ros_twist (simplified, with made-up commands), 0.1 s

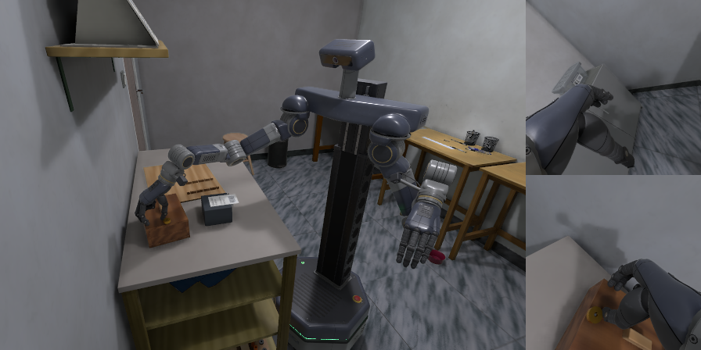R 731 -265 102, 1 0 -100, 97 -26 0, 37, tips 13 23 124, 23 74 126, 7 75 125, -10 40 66, -21 39 60. L 341 419 172, 20 4 -98, -96 -17 -20, 96, tips 15 12 123, 21 -106 124, 4 -106 125, -13 -107 122, -28 -104 102. Base. Camera 1046 569 680, -64 -64 -44, -72 70 3

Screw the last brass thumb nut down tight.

right_twist: {linear: {x: -0.028, y: 0.024, z: -0.003}, angular: {x: 0.00, y: 0.00, z: 0.00}}
right_gripper: {position: 0.044}
right_thumb: {thumb_x: 0.001, thumb_y: -0.014, thumb_z: -0.007}
right_index: {index_x: 0.000, index_y: 0.000, index_z: 0.000}
right_middle: {middle_x: 0.000, middle_y: 0.000, middle_z: 0.000}
right_ring: {ring_x: 0.000, ring_y: 0.000, ring_z: 0.000}
right_little: {little_x: 0.000, little_y: 0.000, little_z: 0.000}
left_twist: {linear: {x: 0.000, y: 0.000, z: 0.000}, angular: {x: 0.00, y: 0.00, z: 0.00}}
left_gripper: {position: 0.096}
left_thumb: {thumb_x: 0.000, thumb_y: 0.000, thumb_z: 0.000}
left_index: {index_x: 0.000, index_y: 0.000, index_z: 0.000}
left_middle: {middle_x: 0.000, middle_y: 0.000, middle_z: 0.000}
left_ring: {ring_x: 0.000, ring_y: 0.000, ring_z: 0.000}
left_little: {little_x: 0.000, little_y: 0.000, little_z: 0.000}
cmd_vel: {linear: {x: 0.000, y: 0.000}, angular: {z: 0.00}}
